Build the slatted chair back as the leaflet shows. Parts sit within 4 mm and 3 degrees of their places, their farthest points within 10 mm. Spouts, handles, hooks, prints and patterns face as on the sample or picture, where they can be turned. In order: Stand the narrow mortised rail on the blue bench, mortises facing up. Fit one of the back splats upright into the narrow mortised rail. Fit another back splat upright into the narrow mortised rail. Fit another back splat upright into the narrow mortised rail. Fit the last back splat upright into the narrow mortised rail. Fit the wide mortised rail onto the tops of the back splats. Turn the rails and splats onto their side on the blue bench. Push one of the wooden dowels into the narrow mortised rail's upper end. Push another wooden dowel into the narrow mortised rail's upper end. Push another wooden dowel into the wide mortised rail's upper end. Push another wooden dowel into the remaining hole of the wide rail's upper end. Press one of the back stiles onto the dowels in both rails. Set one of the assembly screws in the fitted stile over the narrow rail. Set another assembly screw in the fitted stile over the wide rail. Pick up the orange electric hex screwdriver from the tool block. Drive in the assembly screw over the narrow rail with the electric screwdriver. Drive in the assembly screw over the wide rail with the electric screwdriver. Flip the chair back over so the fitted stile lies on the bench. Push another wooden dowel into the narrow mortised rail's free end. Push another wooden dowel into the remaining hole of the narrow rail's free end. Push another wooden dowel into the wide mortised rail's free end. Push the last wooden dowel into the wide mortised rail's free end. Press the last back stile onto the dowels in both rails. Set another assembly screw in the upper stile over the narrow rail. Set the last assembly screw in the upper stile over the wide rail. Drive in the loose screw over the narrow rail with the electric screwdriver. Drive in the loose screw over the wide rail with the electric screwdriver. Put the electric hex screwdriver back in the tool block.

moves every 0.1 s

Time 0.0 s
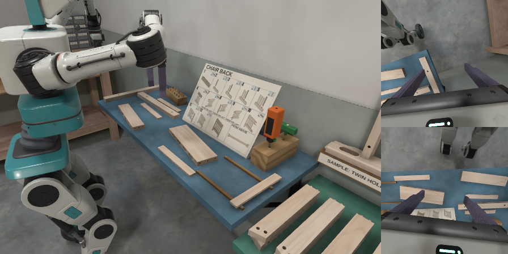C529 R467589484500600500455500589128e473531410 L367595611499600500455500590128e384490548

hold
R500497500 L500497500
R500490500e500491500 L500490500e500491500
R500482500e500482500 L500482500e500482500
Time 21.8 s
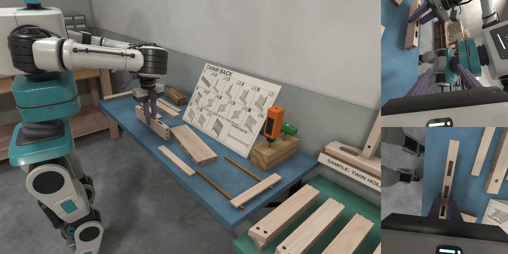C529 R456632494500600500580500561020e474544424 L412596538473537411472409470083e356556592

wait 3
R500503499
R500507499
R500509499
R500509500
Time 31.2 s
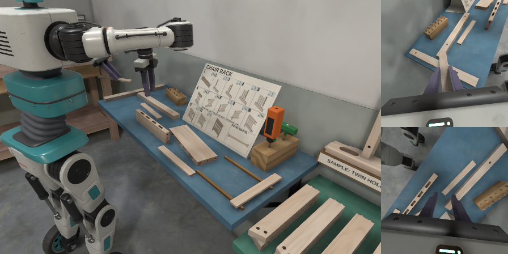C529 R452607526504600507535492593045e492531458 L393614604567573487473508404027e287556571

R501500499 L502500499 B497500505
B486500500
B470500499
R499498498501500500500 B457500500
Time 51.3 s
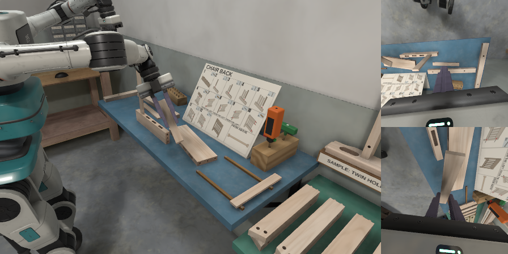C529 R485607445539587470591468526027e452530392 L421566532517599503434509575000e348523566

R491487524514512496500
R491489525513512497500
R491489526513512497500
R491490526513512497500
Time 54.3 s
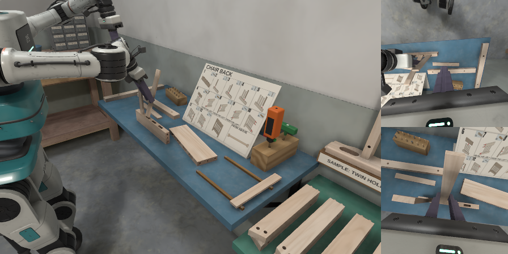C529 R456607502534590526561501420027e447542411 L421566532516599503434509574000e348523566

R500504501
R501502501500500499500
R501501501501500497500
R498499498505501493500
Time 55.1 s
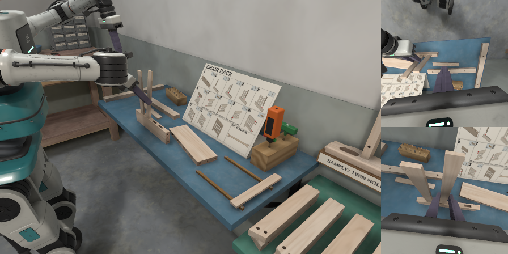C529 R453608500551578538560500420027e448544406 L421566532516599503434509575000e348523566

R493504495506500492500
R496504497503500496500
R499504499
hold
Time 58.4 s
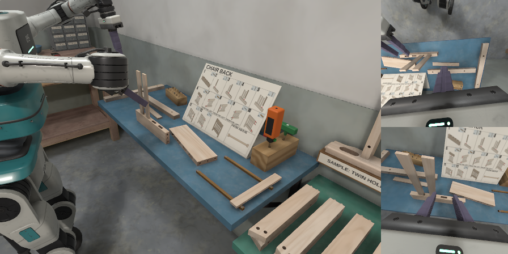C529 R453600480557570543560500420054e453541391 L421566532516599503434509574000e348523566

R534496459500500500500
R537499462e499493446
R540502464e495494449
R541504465e492494451
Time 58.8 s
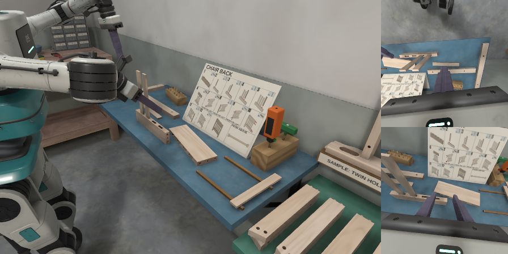C529 R470600464557570543560500420054e453538367 L421566532516599503434509574000e348523566

R541506466500501500500e490496456
R541506467e488498461
R541507466e487498465
R540508465
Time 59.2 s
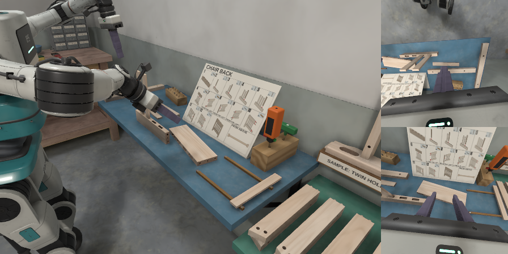C529 R486602451557570543560500420054e447537349 L421566532517599503434509575000e348522566

R539508464
R538509463
R536509461e487497478
R534509460
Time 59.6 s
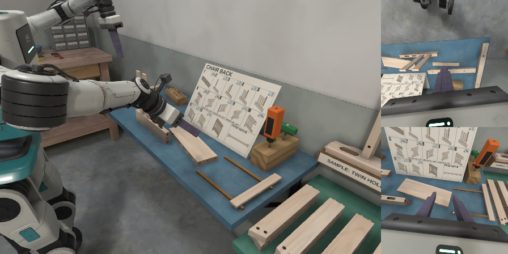C529 R504606432557570543560500420054e441537337 L421566532516599503434509575000e348523566

R533508460
R532509458
R531511458500501501500
R530512458e495496494 Le500501500
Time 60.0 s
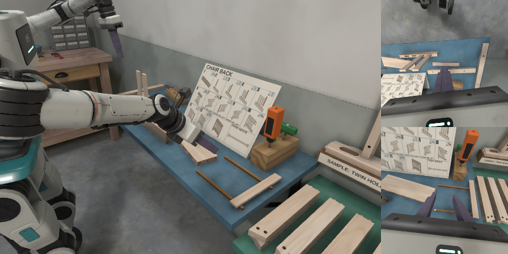C529 R518611414557570543559501419054e437536330 L421566532516599503434509574000e348523566

R531514460
R533515461
R535519464
R537520469
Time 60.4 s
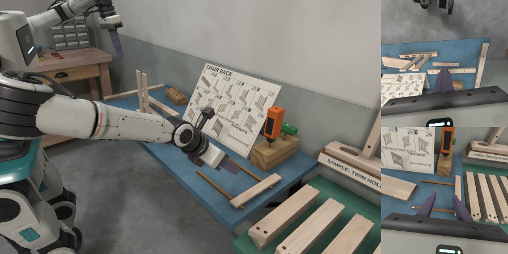C529 R534618397557570543559501419054e437537331 L421566532517599503434509574000e348523566

R536520475
R533520481
R526517487
R517512492
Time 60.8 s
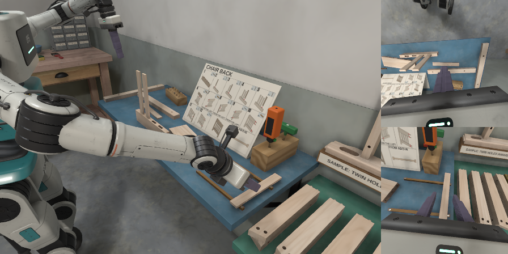C529 R547626389557570543559501419054e441549339 L421566532516599503434509574000e348523566

R509506496
hold
hold
hold
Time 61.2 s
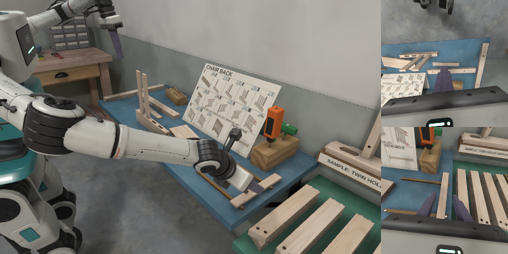C529 R548627389557570543559501419054e442551342 L421566532516599503434509574000e348523566

hold
R498511501
R497522501
R497523501
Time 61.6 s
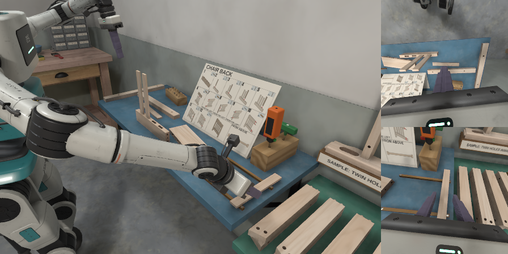C529 R547633389557570542559501419054e442554343 L421566532516599503434509574000e348523566

R498517500
R498509501
R499503500
hold
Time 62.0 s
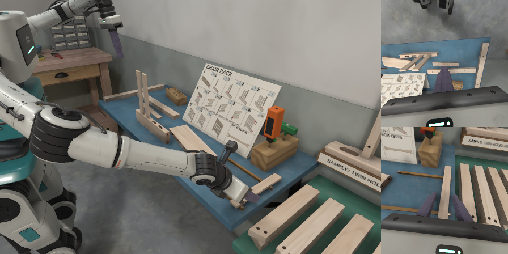C529 R546636389557570543559501419054e442557344 L421566532516599503434509574000e348523566

R500500499500500501460
R500500500500500501460
R501500500500500500460
R500500500500500500460
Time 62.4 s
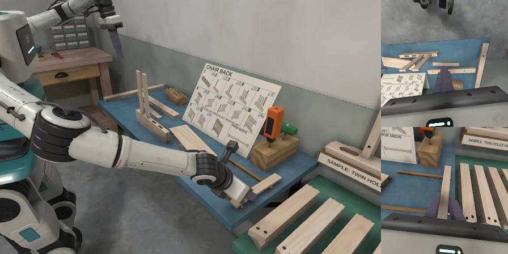C529 R547636389557571542559501419027e442557344 L421566532516599503434509574000e348523566

R500500500500500500471
hold
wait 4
R499485500
R496469500498499499500
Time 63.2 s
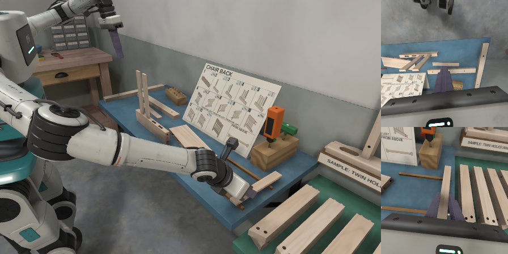C529 R547634389557571542559501419027e442555343 L421566532516599503434509574000e348523566

R486462497492496498500
R475463496488494498500
R470466494486492498500
R470469494484491498500
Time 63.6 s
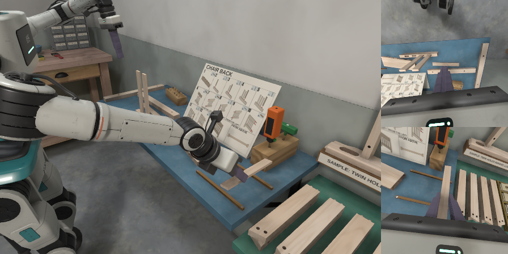C529 R536616387556575534566483427027e438538332 L421566532516599503434509574000e348523566

R473470495484490498500
R476471497485490497500e487483486
R479474498485489497500
R482475499485488498500
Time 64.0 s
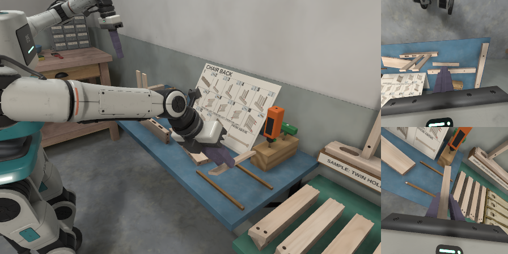C529 R526604386555580525575465444027e432530325 L421566532516599503434509575000e348523566

R485477501486487498500
R487478503487487498500
R489480505488487498500
R491482507488486497500
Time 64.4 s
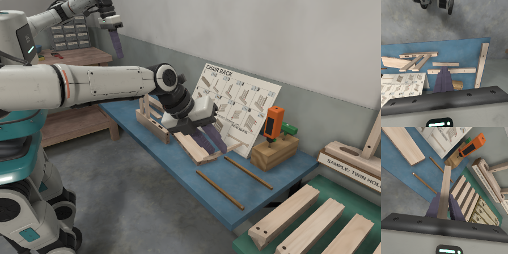C529 R520595387554582520583453469027e429527323 L421566532516599503434509574000e348523566

R493484509488486497500
R494485511489486497500
R495487513490485498500
R496489515490485498500e505490507
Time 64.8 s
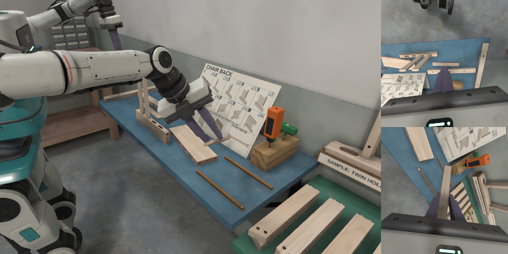C529 R517588392553583518584447496027e431525325 L421566532516599503434509574000e348523566

R497490517490485497500e506488509
R497490519491484497500e507490510
R497492521491484497500e507495509
R497494523492484497500e508494511 L500500500
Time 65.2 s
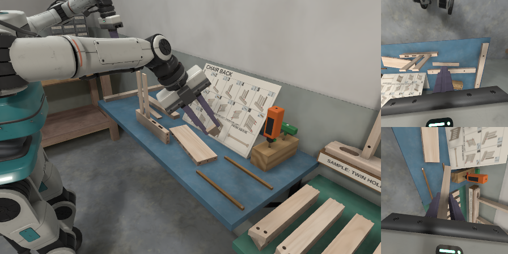C529 R516584401553583519579444524027e434521329 L421566532516599503434509574000e348523566

R497495525492484497500
R496494526492484496500
R496495528493484496500
R495496530493484496500
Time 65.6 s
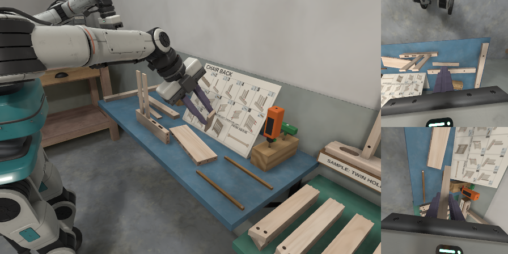C529 R514582413552582522567444549027e437518335 L421566532516599503434509574000e348523566

R494497531493484496500
R493497533493483496500
R492498534493483496500
R492498534493484496500e509491522
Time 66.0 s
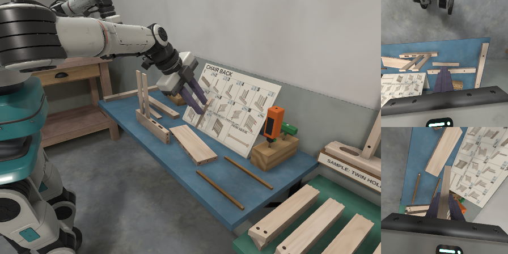C529 R511581428551582526548448570027e442515343 L421566532516599503434509574000e348523566

R491499535493484496500
R489498536493484496500
R487499537493484496500
R486500537493483496500
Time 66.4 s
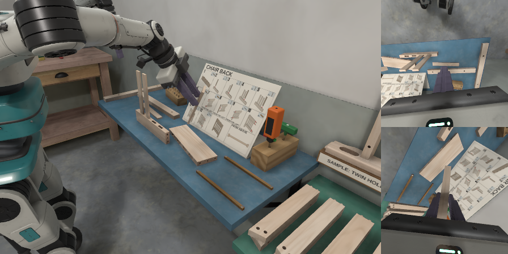C529 R506581444549582529526454585027e446512354 L421566532516599503434509574000e348523566

R485500537493483496500
R484499538492484497500e505491530
R483500538492484497500
R482500537492484496500
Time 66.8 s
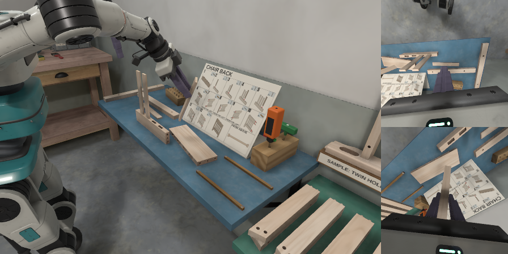C529 R499581460546583531501465594027e448509367 L421566533516599503434509574000e348523566

R481501536493484496500
R480500536492484497500
R479501535492484497500
R477501534492484497500
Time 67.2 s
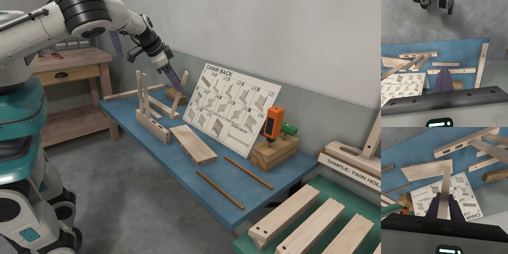C529 R489581476543585531476477594027e449508381 L421566533516599503434509574000e348523566

R477501532491484498500
R476501531491484498500e494495534
R476502530491484498500e493497533
R476502528491485499500
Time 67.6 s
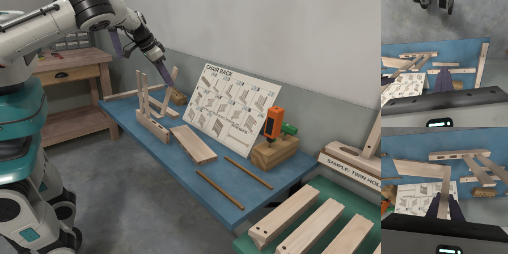C529 R479582490538588529453492588027e446507395 L421566533516599503434509574000e348523566

R477504524492486500500
R481506519493487499500
R488511511495492499500
R495515504498497500500
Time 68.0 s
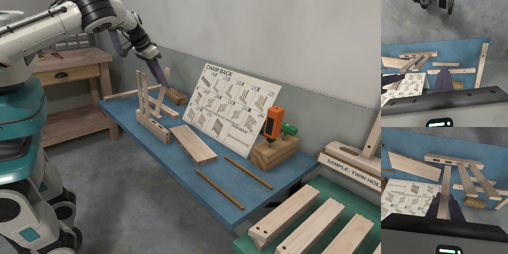C529 R472586497534590526440500580027e444509405 L421566533516599503434509574000e348523566

R499511501
hold
hold
hold
hold
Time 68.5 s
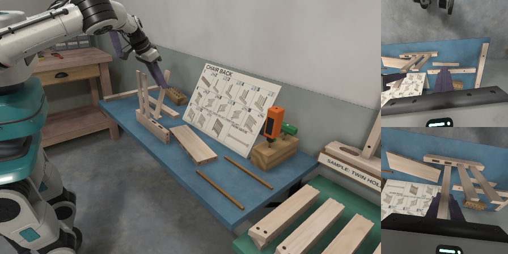C529 R472588497534590526440500580027e445511406 L421566532516599503434509574000e348523566

R495503496499500500500
R491505493
R493506495
R497506498
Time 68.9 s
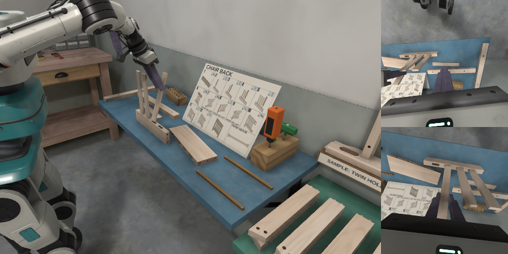C529 R469589495534591525440500580027e445510405 L421566532516599503434509574000e348523566

R499505500
R500504500
R501502500500500499500
R500500500502500497500
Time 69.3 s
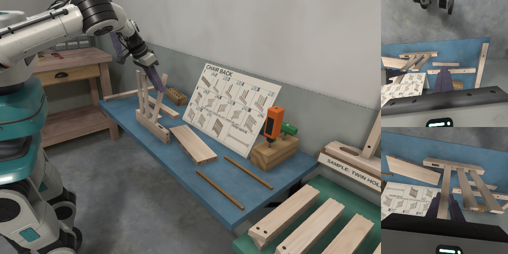C529 R469591495535590526440501580027e445511405 L421566532516599503434509574000e348523566

R494498496505500493500
R488497490508500489500
R484497487509500488500
R484499487508500489500
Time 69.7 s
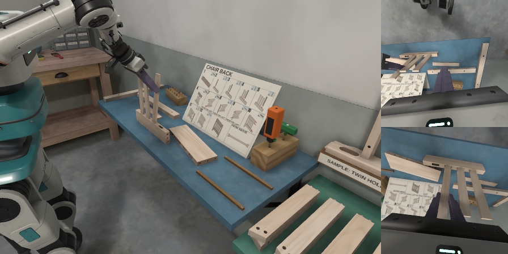C529 R464590491549580536440501580027e445506400 L421566532516599503434509575000e348523566

R485502489507500490500e498493497
R487504491506500492500e499498501
R492504495503500496500e500501502
R497504498
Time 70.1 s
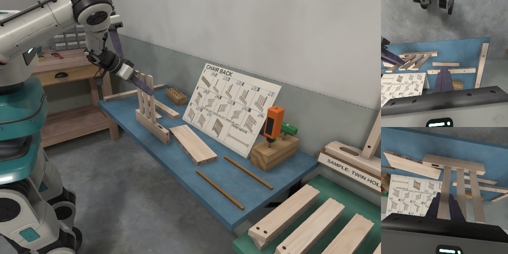C529 R459591488556571542440501580027e444504399 L421566532516599503434509574000e348523566

hold
hold
hold
R500503500
R500506500499500501500
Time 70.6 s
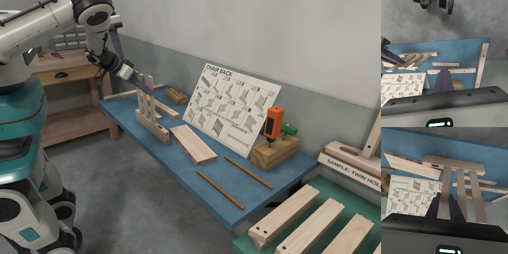C529 R459592487556571542440501580027e444505399 L421566532516599503434509574000e348523566

R500507500499500502500
R499508499
R498510499
R499512499498500503500
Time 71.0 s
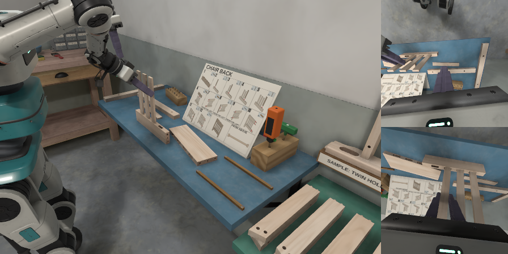C529 R459593488557571542440501580027e445505400 L421566532517599503434509575000e348523566

R499514499
R499515499
R498517499497500504500
R498518498
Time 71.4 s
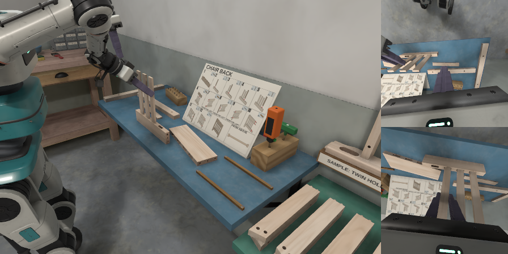C529 R459593488557571542440501580027e445506400 L421566532517599503434509575000e348523566

R498518498
hold
hold
R499512499498500503500
R499506499499500501514
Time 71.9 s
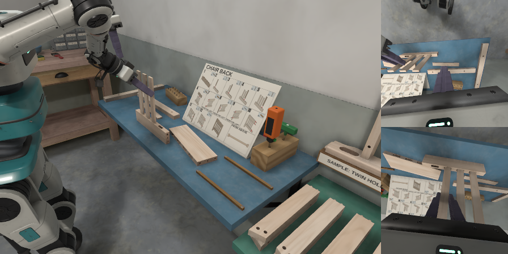C529 R459593488557571542440501580027e445506400 L421566532517599503434509574000e348523566

R500505500
hold
hold
R500498499 L501501500500499500540
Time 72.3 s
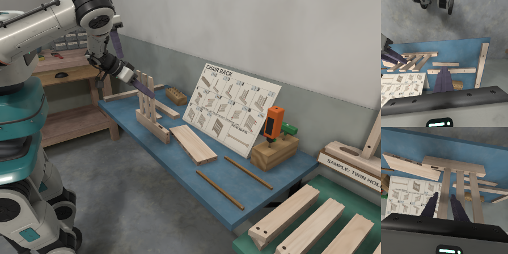C529 R459594488556571541440501580041e445506400 L421566533516599503434509574000e348523566

R493489494 L502508501498495499540
R488481491501500500500 L504516503495491499540
R487481491501500499500 L506522505492488498540
R490485492 L509525505490487498536
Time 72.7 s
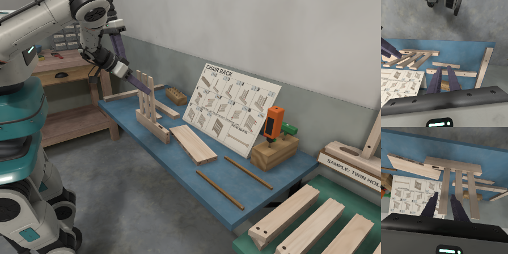C529 R456588485556571542440500580041e444502397 L423571533517598499427513567019e346526566

R494492496 L510527505490486498500
R498497499 L510527504490485498500
L511527504489485498500
L511526504489485499500
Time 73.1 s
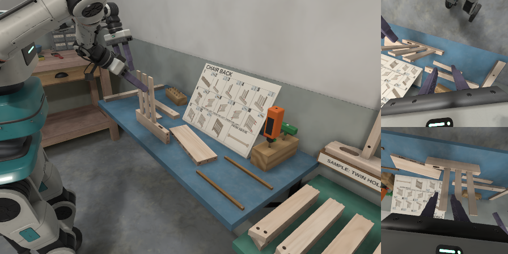C529 R454585483557571542440501580041e443500396 L427583535522597488415525547044e342532568

L511525504489486499500
L512525504488486500500
R500501500 L512524504488486500500
L512524504489486500500e500507500
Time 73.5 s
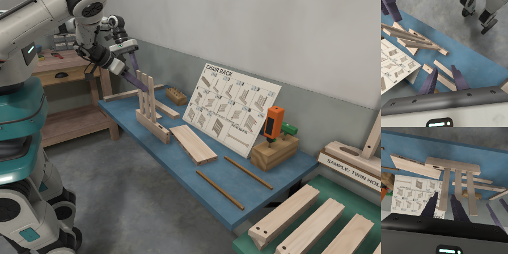C529 R454585483557571542440501580041e443500396 L433595537526593475407531519044e341537568

L512524504489486501500
L513523503488487501500
L513523503487487502500
L513522503488487502500
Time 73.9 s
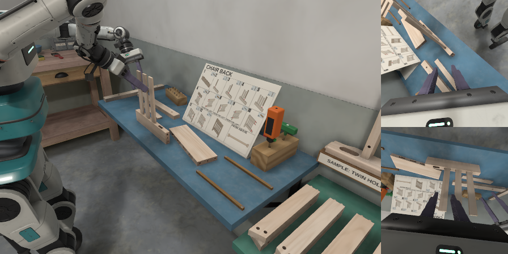C529 R454585483557571542440501580041e443500396 L438606539530588464405530493044e343541567

L513521503488487502500
L513521502488487503500
L513521502487488504500
L513521502487488504500
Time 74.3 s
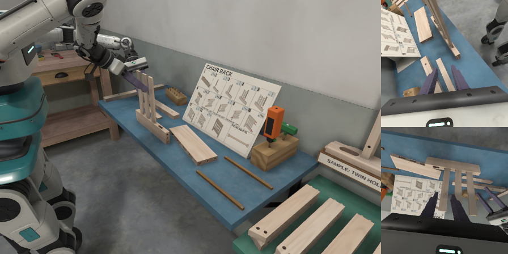C529 R454585483557571542440501580041e443500396 L444615540534582453407521470044e347547566

L513521502488488504500
L513521501488488504500
L513519501488489504500
L512517500490491504500
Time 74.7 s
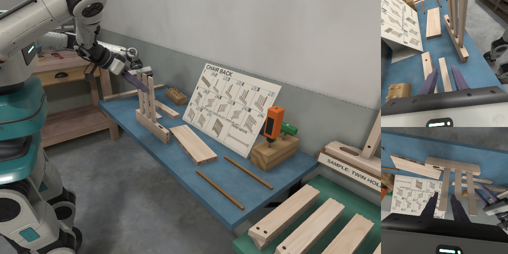C529 R454585483557571542440501580041e443500396 L449624541538574445413508451044e353554563

L509513500493494504500
L506509500495495502500
L503505500497497501500
hold
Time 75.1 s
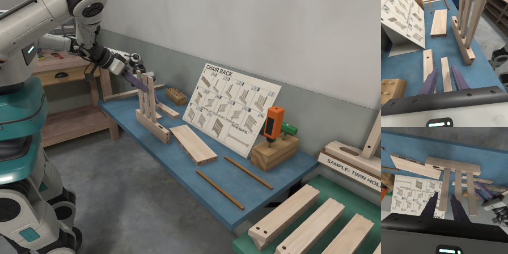C529 R454585483557571542440501580041e443500396 L452629541539571441417500444044e357558560

L500500500
hold
hold
L499512501
L498523501
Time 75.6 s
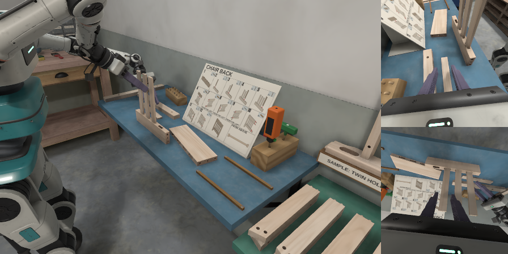C529 R454585483557571542440501580041e443500396 L452629541539571441417500444044e358559560

L498524500
L499518500
L500510501
hold
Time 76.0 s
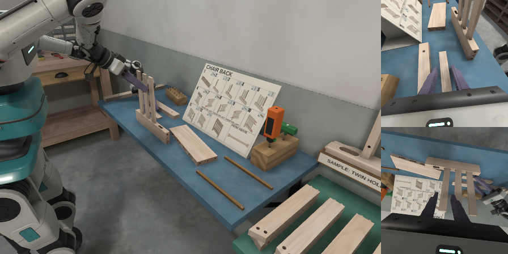C529 R454585483557571542440501580041e443500396 L452639541539571441417499444044e360563557

hold
L500500500501500499460
L500500500501500499460
L500500500500500500460
